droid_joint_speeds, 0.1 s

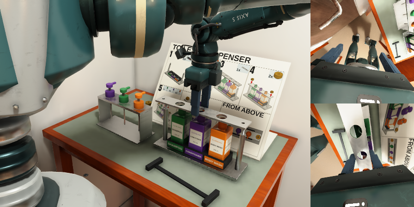R joints 46 100 -71 130 -101 67 -12, 271 -401 928, 1 0 -100, 71 -70 0, 44. L joints 167 9 -138 129 -20 50 -126, 279 73 1136, 0 0 -100, 0 -100 0, 110. Torso joints 452. Base. Camera -393 -184 1257, 90 -13 -42, -13 -99 1

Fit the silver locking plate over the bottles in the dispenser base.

[0.00, -0.02, 0.00, -0.06, 0.01, 0.00, -0.04, 0.66, 0.00, 0.00, 0.00, 0.00, 0.00, 0.00, 0.00, 0.00, 0.000, 0.000, 0.000, 0.00]
